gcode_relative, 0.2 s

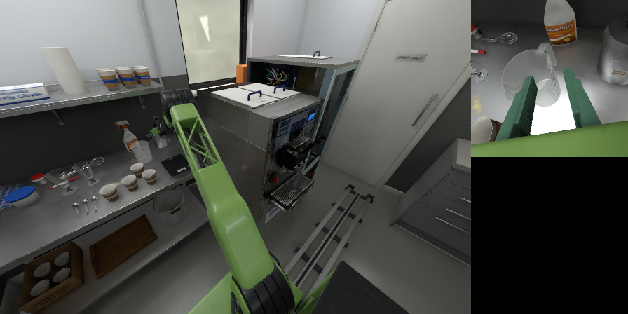R 1214 -52 199, 69 51 -51, 55 -83 -7, 38. Base. Camera 6 138 762, 61 -52 -59, -65 -76 0

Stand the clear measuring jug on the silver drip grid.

G91 G1 X9.8 Y8.5 Z-7.9 A-2.1 B3.5 C-1.0 S37.7
